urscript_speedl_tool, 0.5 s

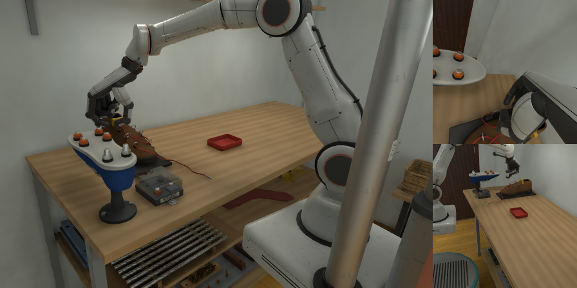R -314 315 883, 7 100 1, -100 7 -3, 3, tips 24 49 154, 25 84 157, 9 62 105, -14 57 93, -30 56 84. Base. Camera 445, 2 37 93, 100 -4 0

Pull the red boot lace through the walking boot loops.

speedl(in_tool([0.006, -0.018, 0.007, 0.06, -0.32, -0.15]), a=5)
rq_move(250)
set_thumb([0.000, 0.000, 0.000])
set_index([0.000, 0.000, 0.000])
set_middle([0.000, 0.000, 0.000])
set_ring([0.000, 0.000, 0.000])
set_little([0.000, 0.000, 0.000])
set_base([0.000, 0.000, 0.000])
